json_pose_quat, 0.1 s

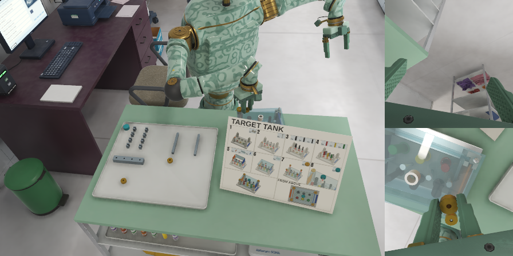R 455 -145 163, -1 0 -100, 2 -100 0, 23. L 428 378 231, 38 0 -92, 0 100 0, 110. Base. Camera 1189 -738 1056, -62 28 -73, 49 87 -8
{"right": {"position": [0.455, -0.145, 0.163], "rotation": [0.002, -1.000, -0.009, 0.006], "gripper": 0.023}, "left": {"position": [0.428, 0.378, 0.231], "rotation": [0.196, -0.002, 0.981, -0.001], "gripper": 0.110}, "base": [0.000, 0.000, 0.000]}

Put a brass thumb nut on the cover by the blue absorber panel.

{"right": {"position": [0.481, -0.123, 0.163], "rotation": [0.001, -0.996, -0.090, 0.001], "gripper": 0.000}}
